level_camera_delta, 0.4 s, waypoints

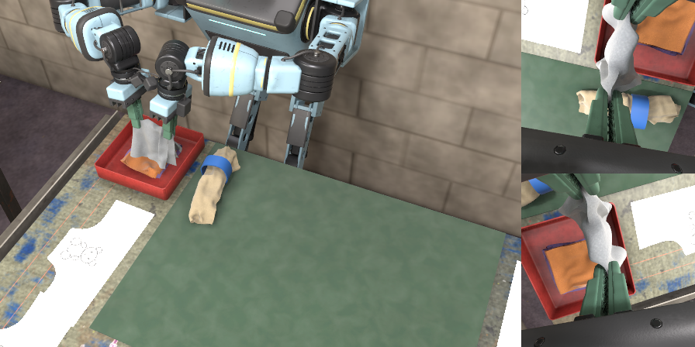R -339 1096 1131, 4 98 -20, -45 -16 -88, 3. L -257 1098 1092, -17 98 -9, 43 16 89, 4. Base. Camera 2158, -3 75 66, 100 3 0

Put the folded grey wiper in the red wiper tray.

R419536528460500520497 L420535526461502520496 B500500500
